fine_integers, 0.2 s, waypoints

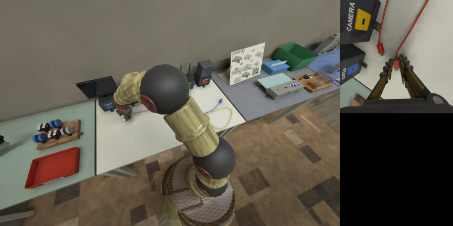R 537 393 24, 22 18 -96, -75 -60 -29, 20. Base. Camera 44 179 746, 53 -12 -84, -22 -98 0
53688,39283,2449,-25874,12471,-1773,1993,0,0,0

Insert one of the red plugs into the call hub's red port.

53917,39461,1837,-26624,13118,-1227,1989,12,2,1
